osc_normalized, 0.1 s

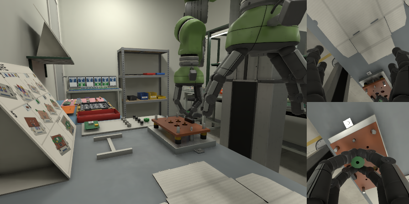R 348 130 106, 0 -1 -100, 91 -41 0, 0, tips 19 -6 145, 18 5 145, -18 5 145, -18 -6 145. L 404 399 173, 0 0 -100, 83 -56 0, 126, tips 18 74 147, 18 -74 147, -18 -74 147, -18 74 147. Base. Camera 661 585 228, -38 -91 -16, -92 39 -1

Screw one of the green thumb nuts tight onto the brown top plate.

[0.005, 0.053, -0.033, 0.001, -0.001, 0.031, 1.00, 0.000, 0.000, 0.000, 0.000, 0.000, 0.000, 0.000, 0.000, 0.000, 0.000, 0.000, 0.000, 0.000, 0.000, 0.000, 0.000, 0.000, 0.000, -1.00, 0.000, 0.000, 0.000, 0.000, 0.000, 0.000, 0.000, 0.000, 0.000, 0.000, 0.000, 0.000, 0.000, 0.000, 0.000]
